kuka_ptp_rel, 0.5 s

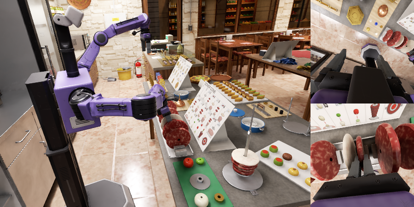R joints 101 48 71 114 46 88 58, 518 -180 113, 33 -9 -94, -25 -97 0, 14. L joints 146 11 7 44 32 -127 42, 577 318 457, 0 0 -100, 0 -100 0, 94. Torso joints 697. Base. Camera 85 -1065 693, 33 85 -42, 92 -39 -6

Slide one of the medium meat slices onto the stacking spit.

R: PTP_REL {A1 4.77, A2 0.76, A3 3.21, A4 0.10, A5 3.63, A6 5.79, A7 -5.26}
R: GRIP(0.0)
L: PTP_REL {A1 0.09, A2 0.00, A3 0.01, A4 -0.07, A5 0.13, A6 -0.22, A7 0.13}
SET_torso({t1 -0.9})
